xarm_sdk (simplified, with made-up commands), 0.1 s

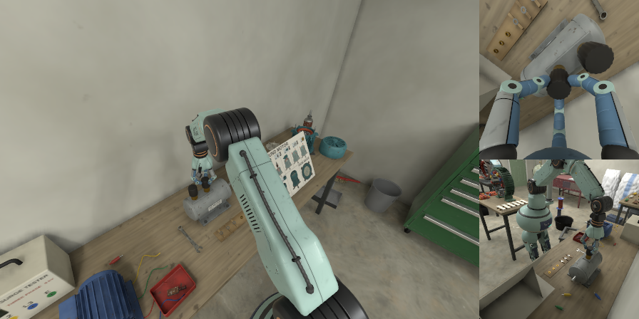R 598 -162 206, 0 -1 -100, 95 32 -1, 33, tips 0 -24 146, 21 12 146, -22 13 145. Base. Camera 30 151 826, 57 -54 -62, -69 -73 0
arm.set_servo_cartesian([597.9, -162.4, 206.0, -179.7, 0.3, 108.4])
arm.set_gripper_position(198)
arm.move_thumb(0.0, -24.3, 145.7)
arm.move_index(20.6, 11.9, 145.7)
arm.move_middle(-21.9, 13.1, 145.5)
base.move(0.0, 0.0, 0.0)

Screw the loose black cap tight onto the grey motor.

arm.set_servo_cartesian([597.8, -161.7, 202.9, -179.7, 0.2, 78.8])
arm.set_gripper_position(109)
arm.move_thumb(0.0, 3.2, 130.9)
arm.move_index(-11.5, -6.9, 123.8)
arm.move_middle(10.6, -7.5, 123.6)
base.move(0.0, 0.1, 0.0)
